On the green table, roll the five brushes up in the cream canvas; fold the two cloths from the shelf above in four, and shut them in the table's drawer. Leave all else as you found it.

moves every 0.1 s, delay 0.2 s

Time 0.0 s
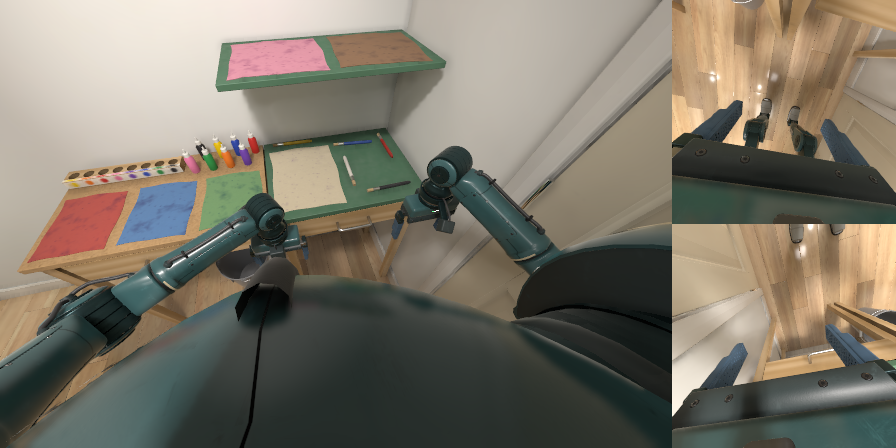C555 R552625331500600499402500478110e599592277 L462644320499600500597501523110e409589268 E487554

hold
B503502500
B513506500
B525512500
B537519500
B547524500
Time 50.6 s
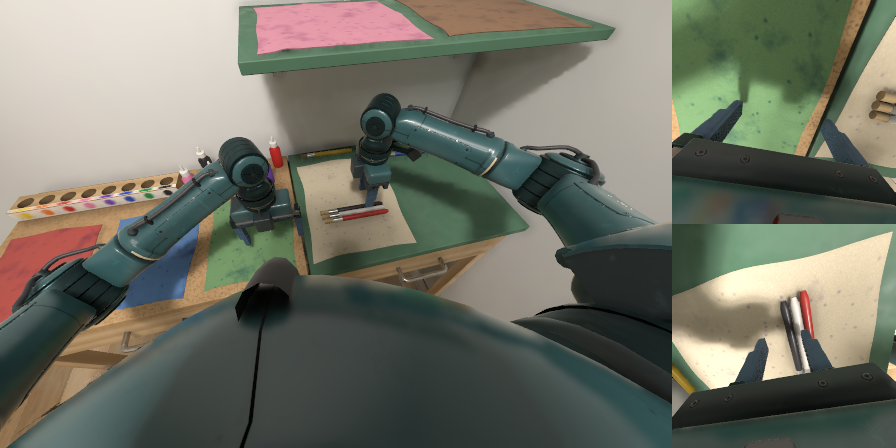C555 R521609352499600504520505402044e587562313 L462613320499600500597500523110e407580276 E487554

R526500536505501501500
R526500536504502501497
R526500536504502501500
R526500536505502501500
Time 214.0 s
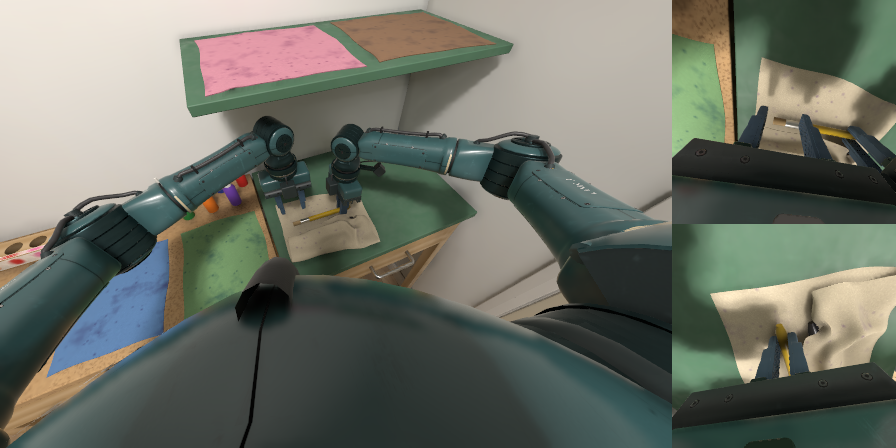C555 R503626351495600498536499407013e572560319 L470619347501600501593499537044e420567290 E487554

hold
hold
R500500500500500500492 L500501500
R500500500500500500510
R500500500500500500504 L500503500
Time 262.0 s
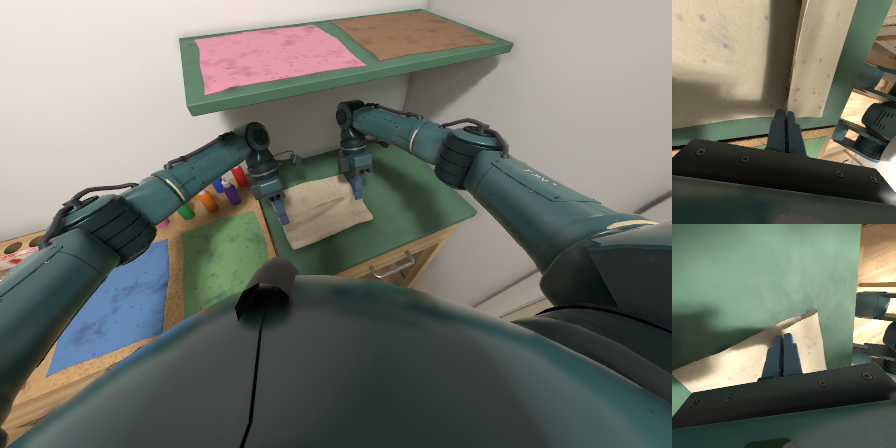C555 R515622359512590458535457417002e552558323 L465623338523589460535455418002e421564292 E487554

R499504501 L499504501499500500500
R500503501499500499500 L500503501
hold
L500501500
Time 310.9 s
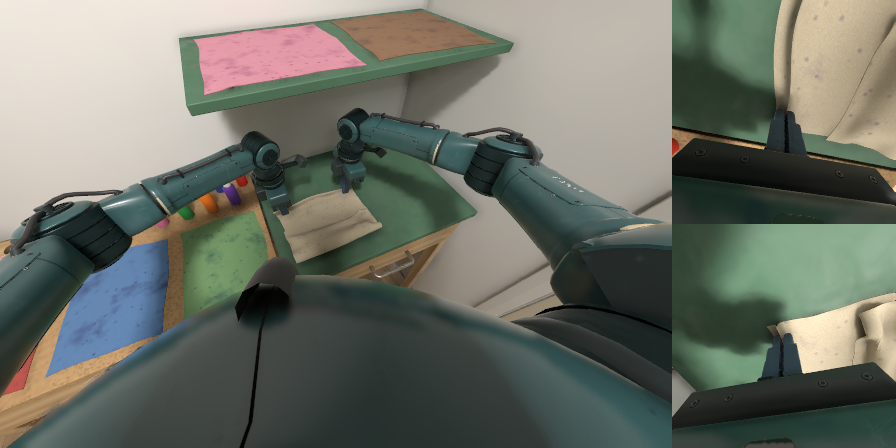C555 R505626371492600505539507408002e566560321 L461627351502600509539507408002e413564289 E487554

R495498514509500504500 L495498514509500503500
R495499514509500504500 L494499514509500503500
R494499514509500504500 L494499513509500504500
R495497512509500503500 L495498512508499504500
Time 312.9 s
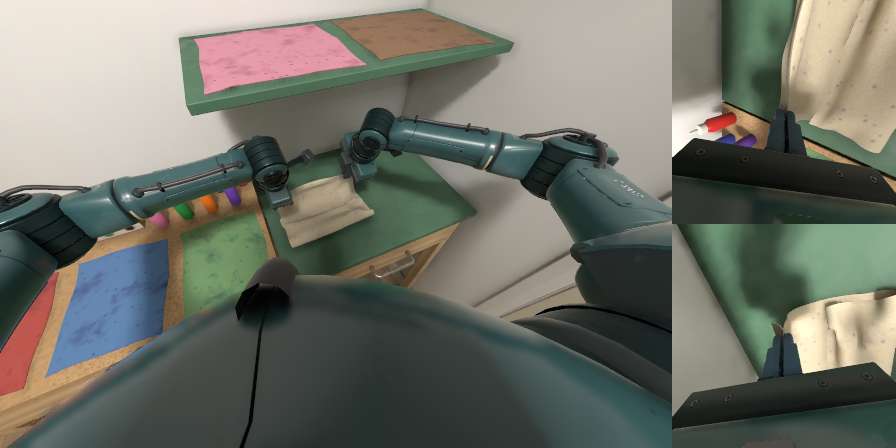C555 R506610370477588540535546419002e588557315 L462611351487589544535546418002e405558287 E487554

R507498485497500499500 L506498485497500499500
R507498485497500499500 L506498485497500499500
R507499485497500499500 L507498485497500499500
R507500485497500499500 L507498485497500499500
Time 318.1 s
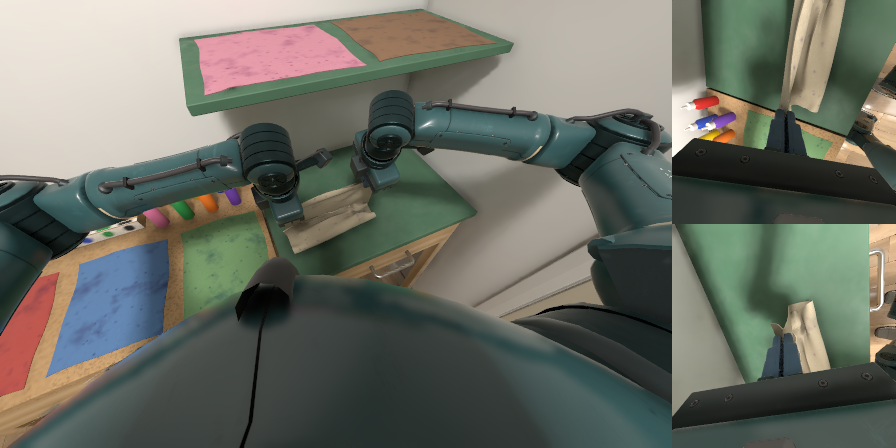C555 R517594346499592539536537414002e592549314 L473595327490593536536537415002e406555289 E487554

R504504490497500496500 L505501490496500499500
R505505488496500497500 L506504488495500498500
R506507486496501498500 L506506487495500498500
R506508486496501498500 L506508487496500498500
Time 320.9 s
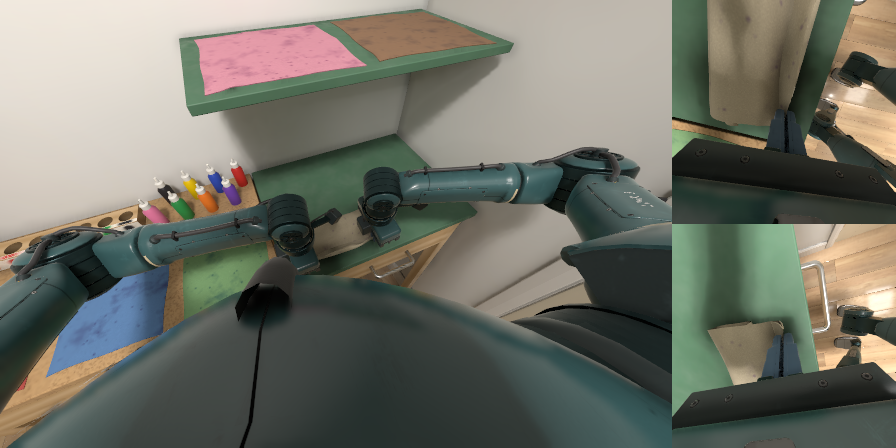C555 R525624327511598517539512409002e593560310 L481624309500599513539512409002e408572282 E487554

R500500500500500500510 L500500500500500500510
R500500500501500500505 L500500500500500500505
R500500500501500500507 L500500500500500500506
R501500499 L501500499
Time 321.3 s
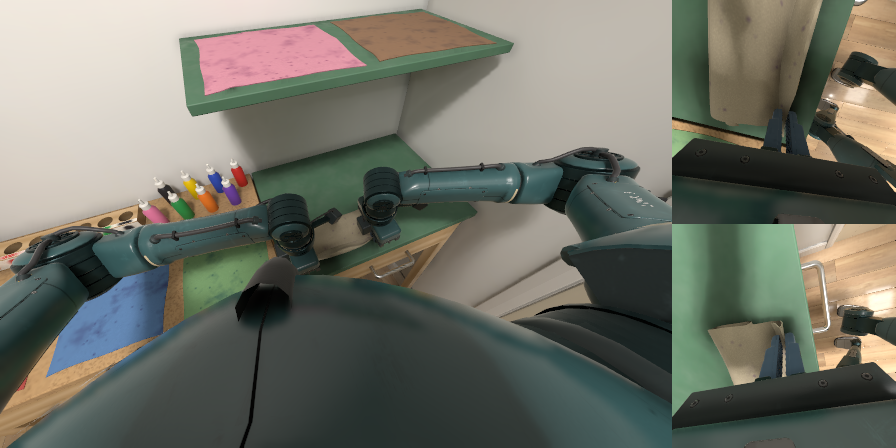C555 R525624327511598518539512409011e593560310 L481624309500599513539512409010e408572282 E487554

R501500499500500500513 L501500498501500500518
hold
R500499499501500500510 L500499498501500500511
R500497498 L500497498
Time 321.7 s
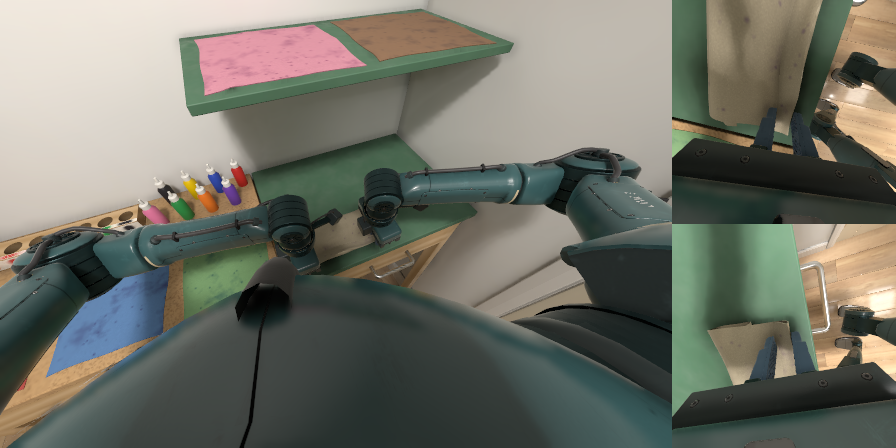C555 R525624327511598518539512409024e593560310 L481624308500599514539513409024e408572282 E487554

R500494498500500501506 L500494498500500500506
R499489499499499502500 L501490500499500500500
R498485500497499502513 L501485501498500500512
R495485503496500502500 L500485505497500499500
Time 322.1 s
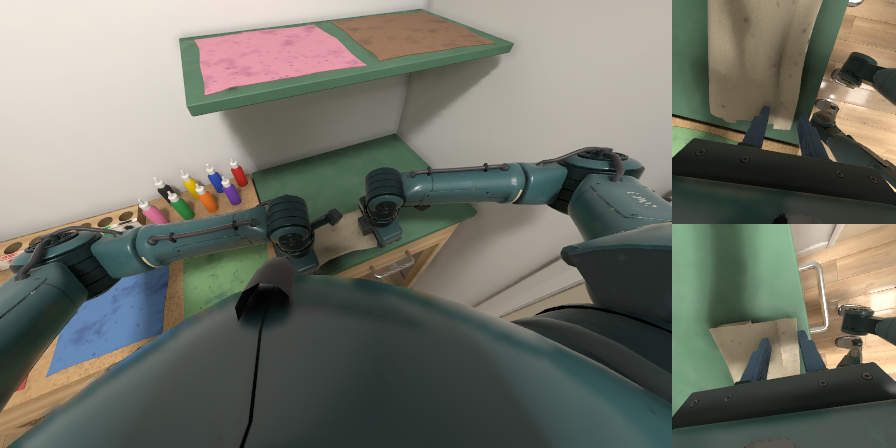C555 R525622326510598519539513409038e594560310 L481623308500599514539513409039e408572282 E487554

R491488508495500503521 L499488510497500498520
R487493511494500503500 L498493515497500498500
R484496514494500504525 L498496519497500499525e501492505
R482498516495499504500 L498498520496500499500e503492506
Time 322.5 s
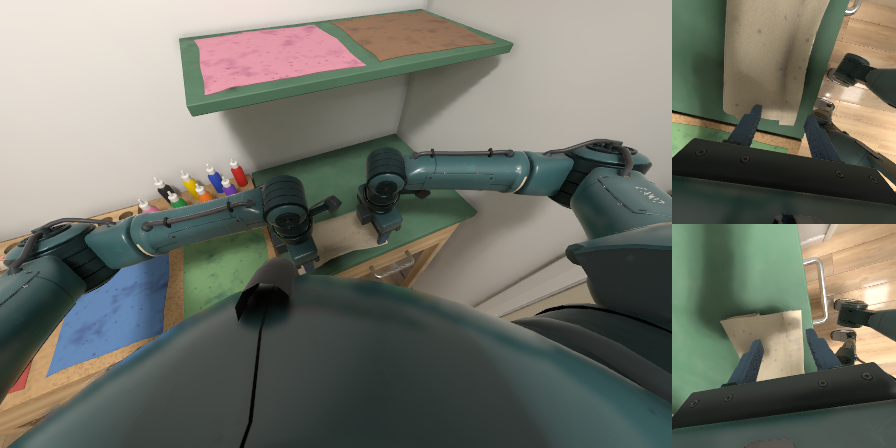C555 R523617328507599513539509408065e594557311 L481617311502599510539509408064e408570284 E487554

R481499517495499504523 L498499521497500499523
R482499516495500504500 L498499520497500498500
R484499515495500504511 L498499519497500498512
R487499512496500503500 L498499516498500499500
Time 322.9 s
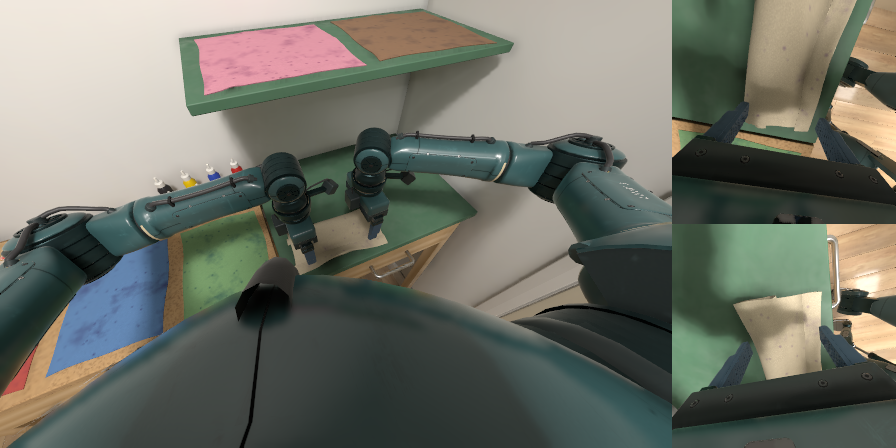C555 R515616335501600504540504408099e588557314 L480616319503600506539504408098e409567286 E487554

R490499508497500502500 L499499512499500500500
R494499505 L500499506
R498500502 L500499502500500500500
hold
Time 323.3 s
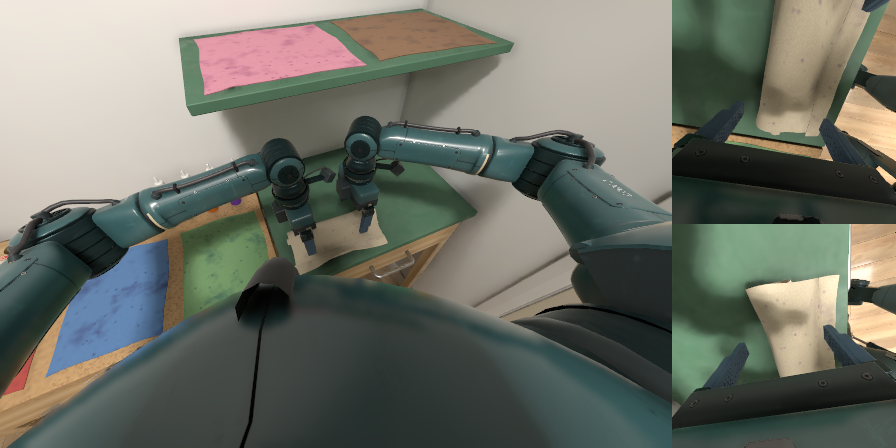C555 R510615339497600499539500408105e583558316 L479616325504600502539500408106e411565288 E487554

hold
L500501500500500500497
R500502500 L500503500
R500505499500500500493 L500506500500500500495
R501510499 L500510500
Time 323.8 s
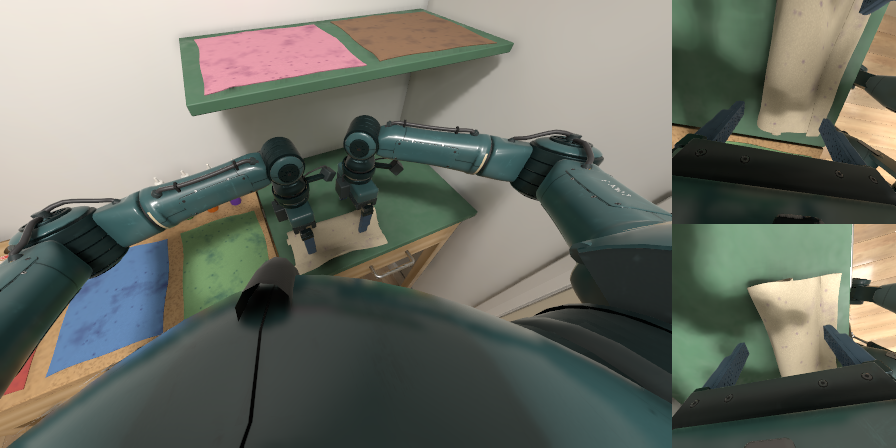C555 R510615339497600499539500408105e583558317 L479616325505600502539500408103e412565288 E487554

R501514498500500501494 L500513500499500500496
R501515499 L500514500499500501500
R501513499 L500514500
R501511499 L500511500
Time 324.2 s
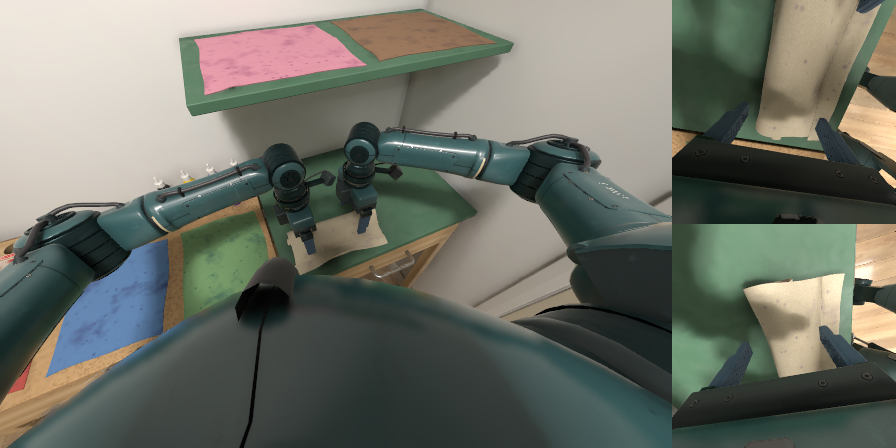C555 R510620339496600499539500408094e583560316 L479620326504600501539500408094e412568287 E487554

R500508499 L500508500
R500506500 L500505500
R500505500 L500505500
R500504500 L500504500
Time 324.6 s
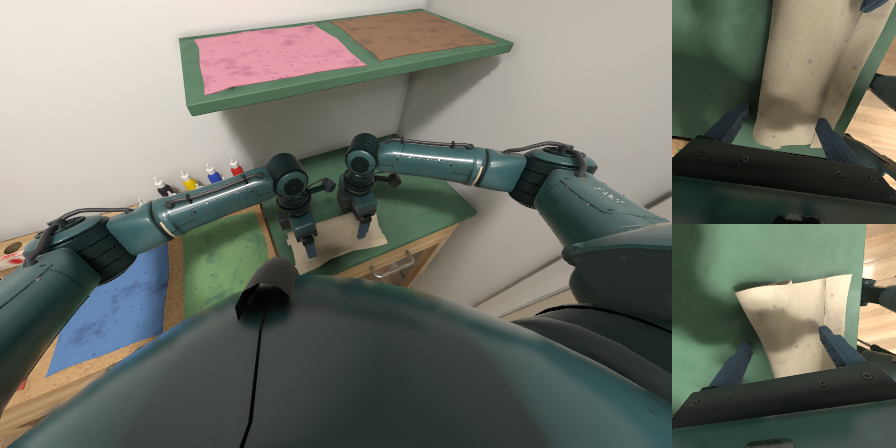C555 R510624339496600499539501408094e583562315 L479625326504600501539500408094e413569286 E487554

R500503500 L500504500
R500503500 L500503500
L500502500
hold
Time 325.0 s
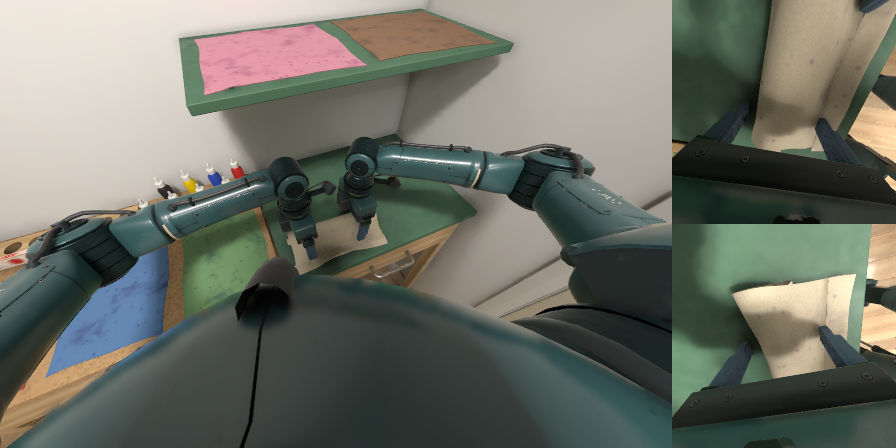C555 R510626339496600499539500408094e583563315 L479626326504600501539500408094e413570286 E487554

hold
R500500500500500500497 L500500500500500500497
hold
R499500500500500500497 L500500501500500500497
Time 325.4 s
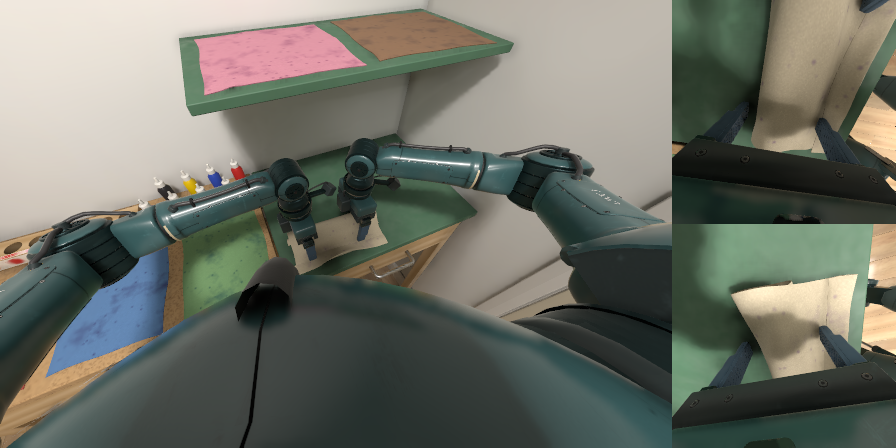C555 R510626339496600499539500408094e583563315 L479627326504600501539500408094e413570286 E487554

hold
R500500501500500500497
L500500500500500500497
R500500500500500500497
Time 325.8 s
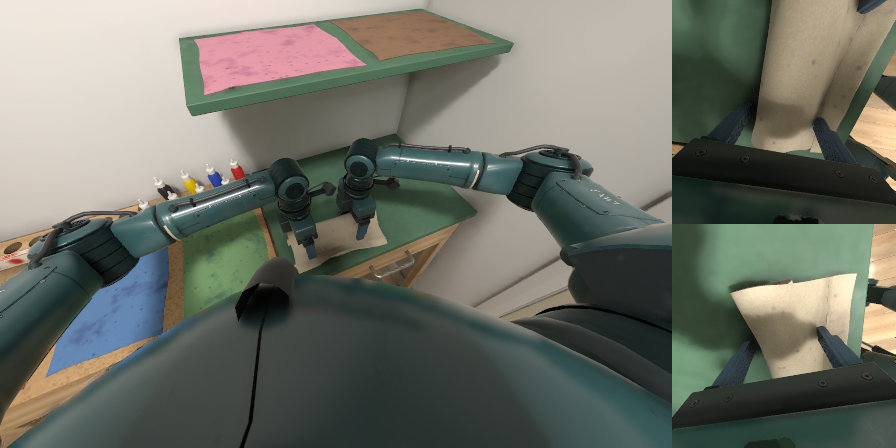C555 R510626339496600499539500408085e583563315 L479627326504600501539500408088e413570286 E487554

R500500500 L499500500500500500497
R500500500500500500497
L500500500500500500497
hold
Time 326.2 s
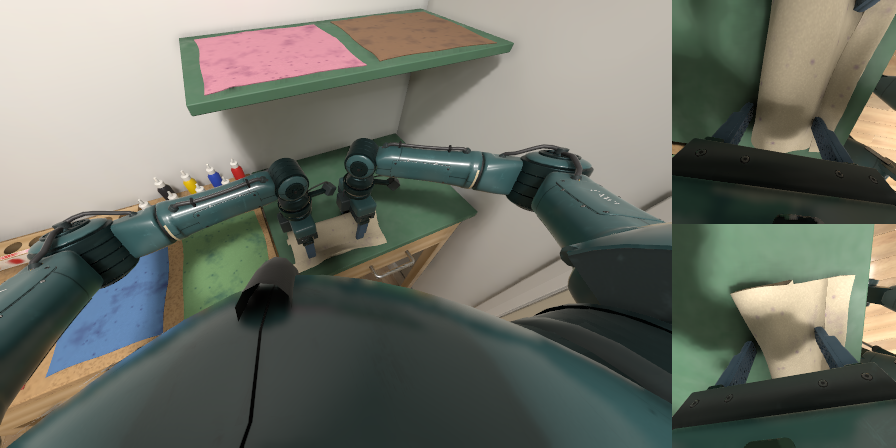C555 R510626339496600499539500408079e583563315 L479627326504600501539500408082e413570286 E487554

R500500500500500500497 L500500500500500500497
hold
R500500501500500500497 L500500501500500500497
hold
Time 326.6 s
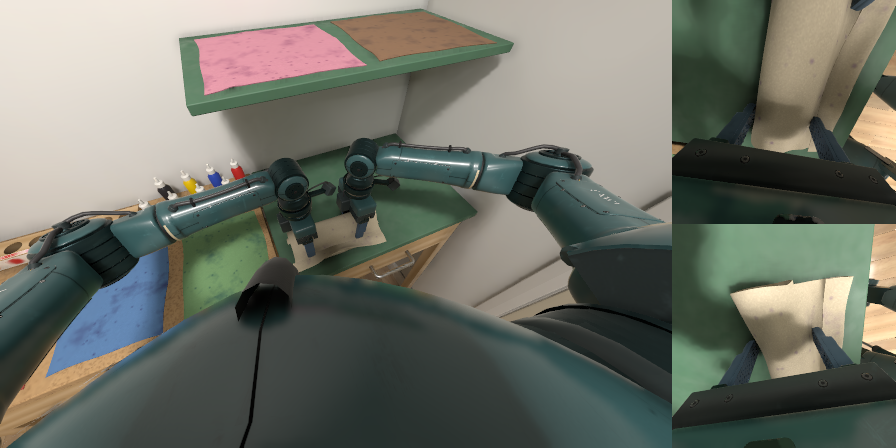C555 R510626339496600499539500408076e583563315 L479627326504600501539500408076e413570286 E487554

R499500500500500500497 L500500500500500500497
hold
R500500500
hold
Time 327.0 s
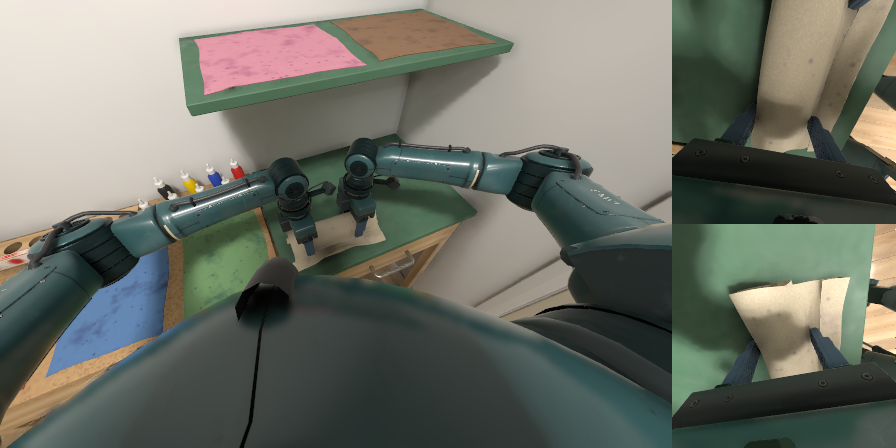C555 R510626339496600499539500408070e583563315 L479627326504600501539500408070e413570286 E487554

R500500500500500500497 L500500500500500500497
R500500500 L500500501500500500496
R500500501500500500497 L500500501500500500497
hold
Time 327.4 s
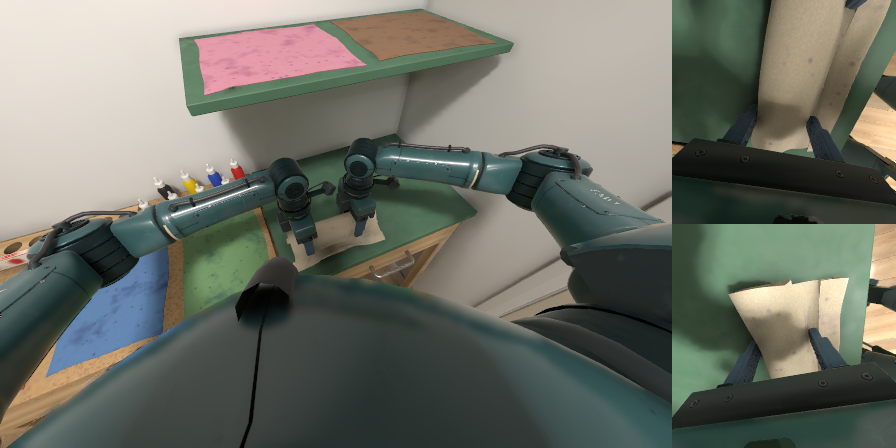C555 R510626339496600499539500408067e583563315 L479627326504600501539500408067e413570286 E487554

R500500500500500500497 L500500500500500500497
hold
R500500500500500500497 L500500500500500500497
hold
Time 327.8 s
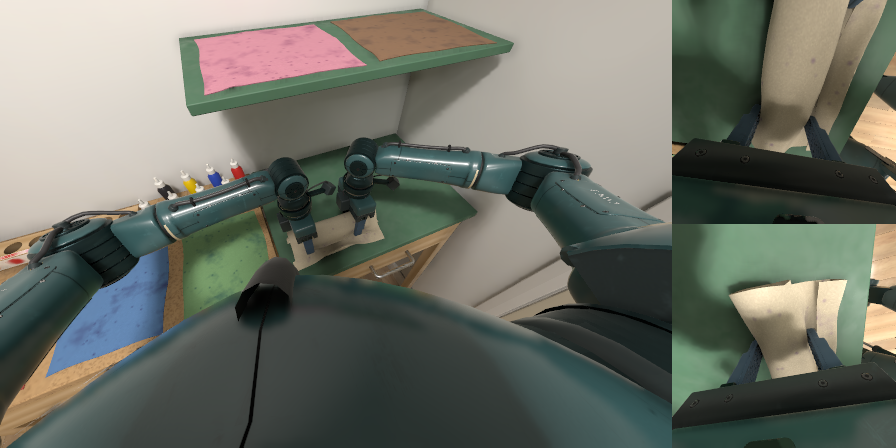C555 R510626339496600499539500408061e583563315 L479627326504600501539500408061e413570286 E487554

R500500500500500500497 L500501500500500500497
hold
R500500500500500500497
hold
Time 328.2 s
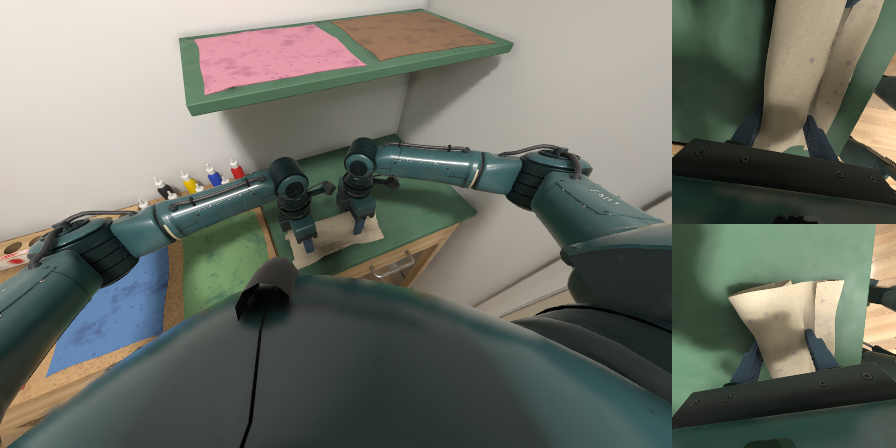C555 R510626339496600499539500408056e583563315 L479627326504600501539500408055e413570286 E487554

L500500500
hold
hold
hold
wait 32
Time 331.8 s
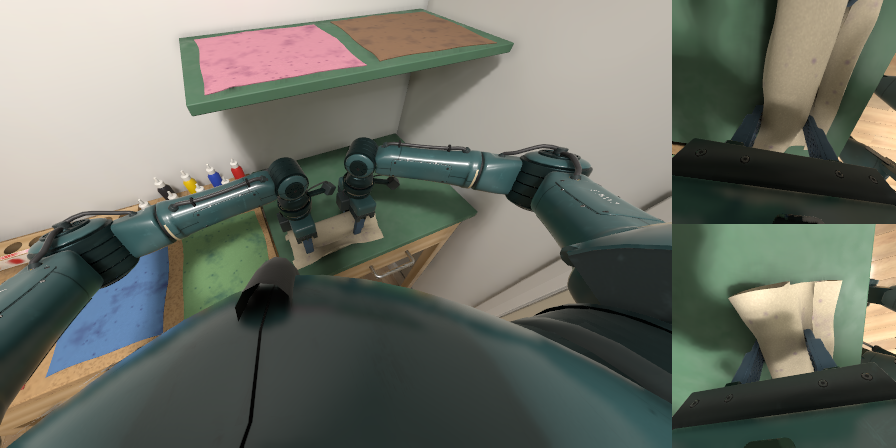C555 R510626339496600499539500408053e583563315 L479627326504600501539500408055e413570286 E487554

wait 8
R500501501500500500497 L500500500500500500497
R500501501500500500496 L500500500500500500508
L499500501500500500497
hold
R500501500500500500497 L500500500500499500497
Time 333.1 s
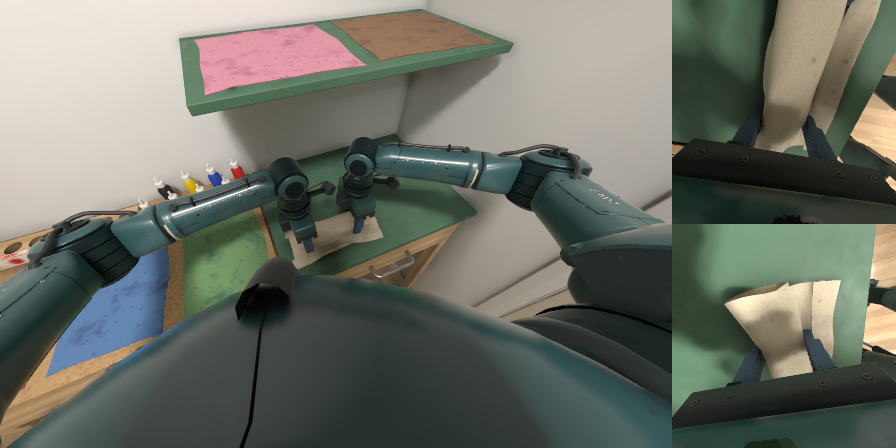C555 R510626339496600499539500408050e582563315 L479627326504600501539500408050e413570286 E487554

L500500500
hold
R500500500500500500497 L500501500500501500497
hold
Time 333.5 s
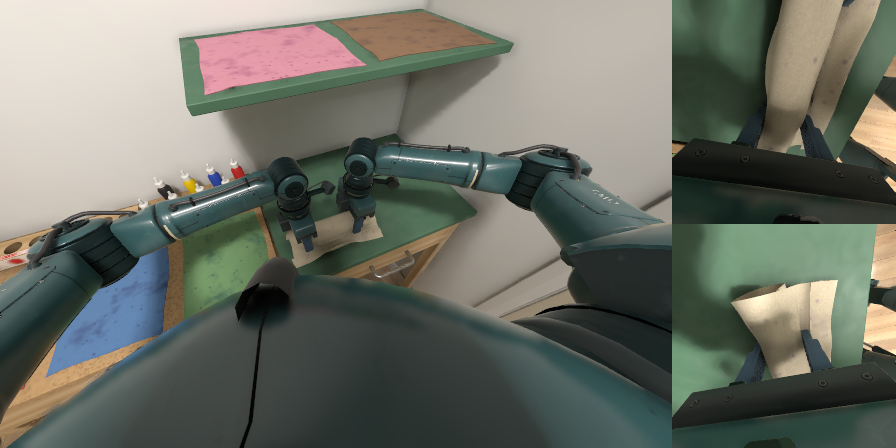C555 R510626339496600499540500408047e582563315 L479627326504600501540500408048e413570286 E487554

R500500501 L500500500500500500497
hold
R499501501 L500501501
hold
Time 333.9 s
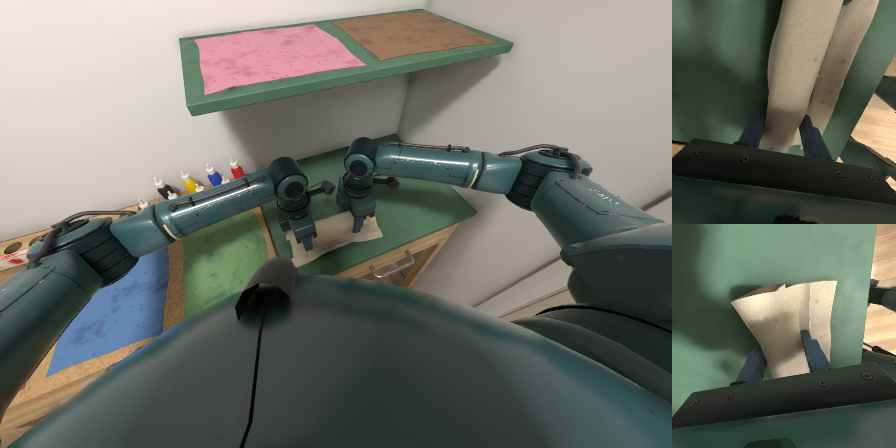C555 R510626339496600499540500408046e582563315 L479626326504600501539500408044e413570286 E487554

hold
hold
R499501501 L500501501
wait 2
L500501501
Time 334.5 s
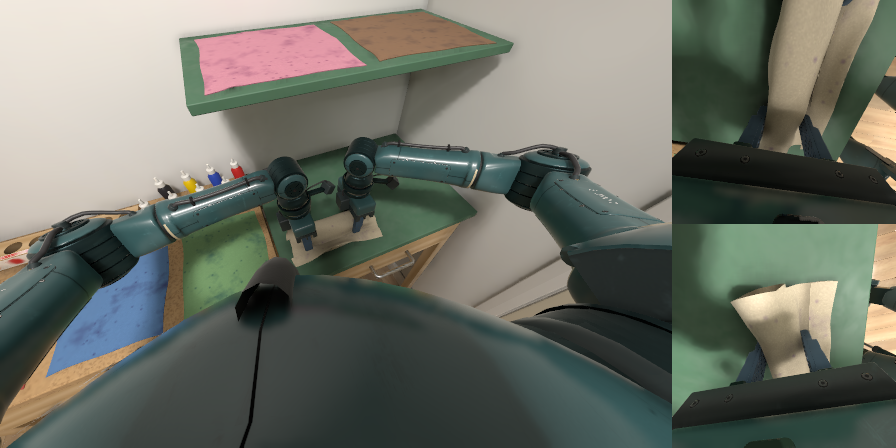C555 R510626340497600499540500408046e582563315 L478627327504600501539500408044e413570286 E487554

hold
R500501501
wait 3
R500500500
L500500500
R499498501501500500500 L500499501501500501500
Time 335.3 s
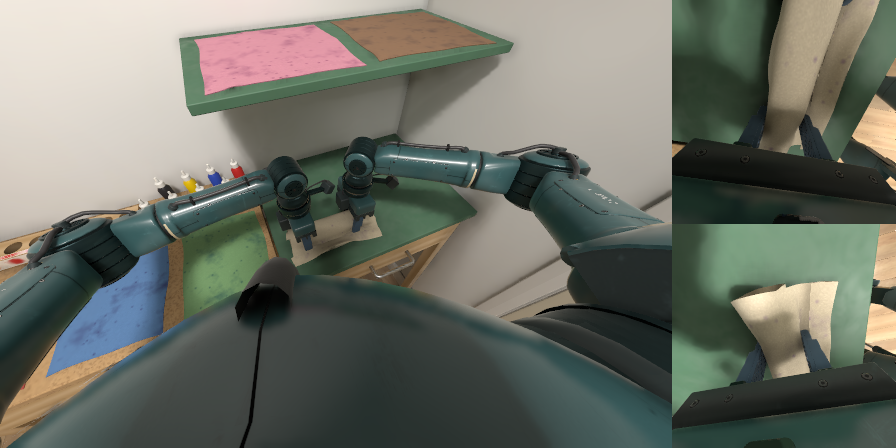C555 R510626340496600499540500408046e582563315 L478627327504600501539500408044e413570286 E487554

R499497501502500501500 L500498501502500501500
R500497501 L500497501502500501500
R500497501501501501500e502495501 L500496501
R499496501 L500496501501500501500
